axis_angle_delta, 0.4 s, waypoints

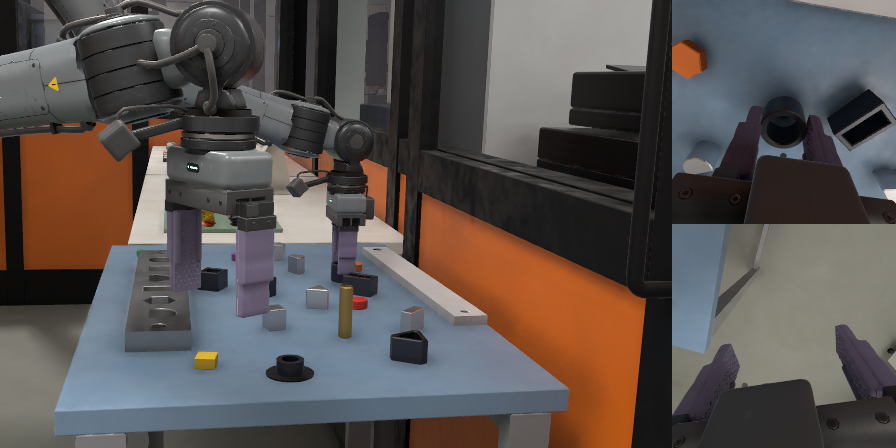R 330 -376 152, 0 0 -100, 51 -86 0, 94. L 575 240 33, 0 0 -100, 0 -100 0, 41. Base. Camera 290 -1086 333, 20 97 -17, 98 -19 3

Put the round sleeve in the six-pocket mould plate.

right position: 0.0 0.0 0.0
left position: -6.1 1.7 3.4; rotation: -0.27 -0.94 0.21 0.1; gripper: 3.0
